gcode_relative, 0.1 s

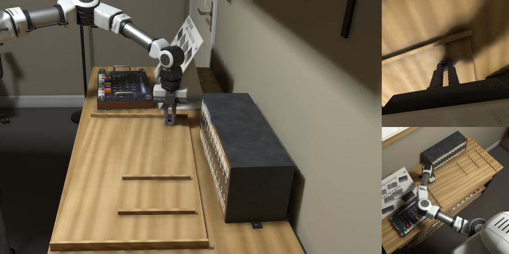R 834 35 826, 0 0 -100, 100 -1 0, 12. Base. Camera 874 -1287 1462, 2 89 -45, 100 0 5

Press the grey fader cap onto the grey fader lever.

G91 G1 X-0.4 Y0.3 Z12.5 A0.0 B0.1 C-0.2 S0.1
